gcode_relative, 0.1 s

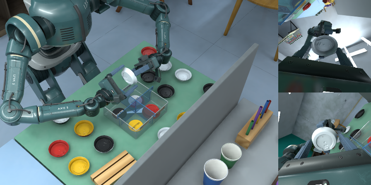R 429 -12 986, 4 100 8, 70 3 -71, 92. L 430 6 988, -10 -99 10, 71 0 71, 82. Base. Camera 1116 -803 2072, -41 52 -75, 76 65 3

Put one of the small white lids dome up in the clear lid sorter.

T2 G91 G1 X0.0 Y0.0 Z0.0 A0.0 B0.0 C0.0 S80.7
